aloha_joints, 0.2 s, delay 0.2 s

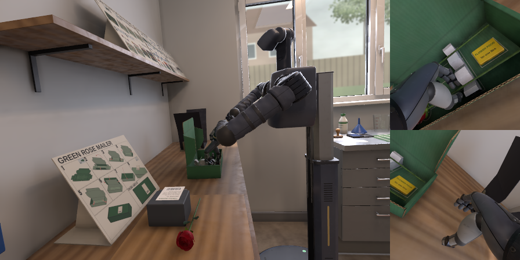R joints 19 97 -51 131 27 -37 73, 412 -378 103, 8 0 -100, 100 -1 8, 80, tips 15 -1 124, 21 94 125, 4 94 125, -12 94 122, -28 95 107. L joints 57 5 -87 95 32 -92 87, 434 -95 27, -20 0 -98, -98 2 20, 16, tips 15 -32 124, 23 -62 125, 6 -63 126, -10 -41 63, -21 -39 59. Torso joints 773. Base. Camera 340 1214 393, 15 -98 -13, -99 -14 -8
[1.003, 0.079, -1.524, 1.661, 0.564, -1.598, 1.519, 0.16, 0.015, -0.032, 0.124, 0.023, -0.062, 0.125, 0.006, -0.063, 0.126, -0.010, -0.041, 0.063, -0.021, -0.039, 0.059, 0.326, 1.693, -0.884, 2.282, 0.472, -0.652, 1.271, 0.83, 0.015, -0.001, 0.124, 0.021, 0.094, 0.125, 0.004, 0.094, 0.125, -0.012, 0.094, 0.122, -0.028, 0.095, 0.107, 0.773, 0.000, 0.000, 0.000]

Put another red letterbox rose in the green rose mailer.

[1.022, 0.076, -1.500, 1.678, 0.585, -1.628, 1.512, 0.17, 0.015, -0.031, 0.124, 0.023, -0.062, 0.125, 0.006, -0.063, 0.126, -0.010, -0.040, 0.067, -0.021, -0.039, 0.059, 0.326, 1.693, -0.884, 2.282, 0.472, -0.652, 1.272, 0.83, 0.015, 0.000, 0.124, 0.021, 0.094, 0.125, 0.004, 0.094, 0.125, -0.012, 0.095, 0.122, -0.028, 0.095, 0.107, 0.773, 0.000, 0.000, 0.000]
